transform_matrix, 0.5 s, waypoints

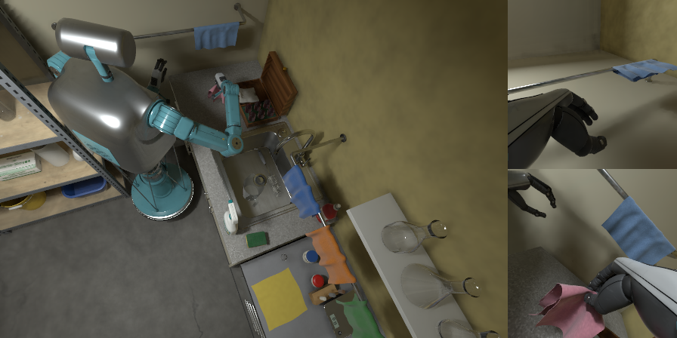R 495 -196 163, 24 25 -94, 66 67 34, 0, tips 15 45 122, 20 58 126, 3 54 125. L 426 101 191, 97 21 -11, -11 -2 -99, 33, tips 15 -23 124, 21 -71 125, 4 -71 125. Base. Camera -368 -679 1278, 42 6 -91, 45 -88 15
right matrix: -0.716 0.657 0.237 0.495 0.698 0.672 0.246 -0.196 0.002 0.342 -0.940 0.163; gripper: 0.000; thumb: 0.015 0.045 0.122; index: 0.020 0.058 0.126; middle: 0.003 0.054 0.125
left matrix: 0.212 -0.109 0.971 0.426 -0.977 -0.021 0.211 0.101 -0.003 -0.994 -0.111 0.191; gripper: 0.033; thumb: 0.015 -0.023 0.124; index: 0.021 -0.071 0.125; middle: 0.004 -0.071 0.125
base: 0.000 0.000 0.000

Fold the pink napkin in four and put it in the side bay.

right matrix: -0.716 0.656 0.237 0.495 0.698 0.672 0.247 -0.197 0.003 0.342 -0.940 0.162; thumb: 0.018 0.065 0.112; index: 0.020 0.038 0.117; middle: 0.005 0.047 0.121
left matrix: 0.211 -0.106 0.972 0.427 -0.977 -0.021 0.210 0.101 -0.002 -0.994 -0.108 0.190; thumb: 0.015 -0.024 0.124
